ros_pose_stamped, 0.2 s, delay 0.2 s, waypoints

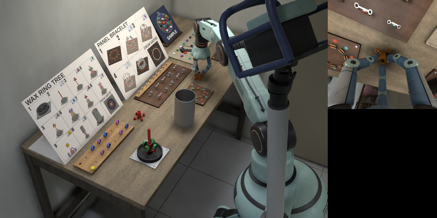R 403 -542 47, 1 0 -100, -24 -97 0, 24, tips 0 -20 146, 18 10 147, -18 11 146. Base. Camera -63 1022 1186, 29 -70 -65, -92 -39 1
pose: {position: {x: 0.4028, y: -0.5417, z: 0.0471}, orientation: {x: 0.993, y: -0.121, z: 0.003, w: 0.002}}
gripper: {position: 0.0244}
thumb: {thumb_x: 0.0000, thumb_y: -0.0197, thumb_z: 0.1462}
index: {index_x: 0.0175, index_y: 0.0102, index_z: 0.1467}
middle: {middle_x: -0.0177, middle_y: 0.0106, middle_z: 0.1464}
base: {forward: 0.0000, left: 0.0000, turn_left: 0.000}

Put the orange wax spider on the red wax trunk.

pose: {position: {x: 0.4028, y: -0.5417, z: 0.0391}, orientation: {x: 0.993, y: -0.121, z: 0.004, w: 0.003}}
gripper: {position: 0.0109}
thumb: {thumb_x: 0.0000, thumb_y: -0.0136, thumb_z: 0.1462}
index: {index_x: 0.0106, index_y: 0.0060, index_z: 0.1467}
middle: {middle_x: -0.0117, middle_y: 0.0064, middle_z: 0.1464}
base: {forward: -0.0004, left: 0.0003, turn_left: 0.000}
